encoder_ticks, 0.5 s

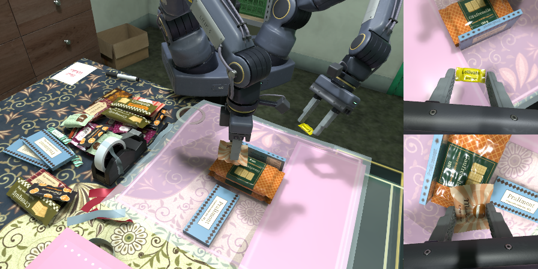R joints -4 41 5 88 -28 57 -45, 520 -163 842, -1 -1 -100, 94 -34 0, 44. L joints 18 42 34 100 -20 37 -55, 503 56 861, 11 -52 -85, -97 -22 0, 45. Torso joints 443. Camera 1010 -412 1360, -71 23 -66, 27 96 5
2000,2520,2107,3053,1724,2697,1535,44,2252,2524,2440,3181,1818,2471,1418,45,443

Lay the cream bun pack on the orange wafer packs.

1973,2616,2107,3022,1704,2644,1552,44,2252,2524,2441,3182,1819,2471,1418,43,443
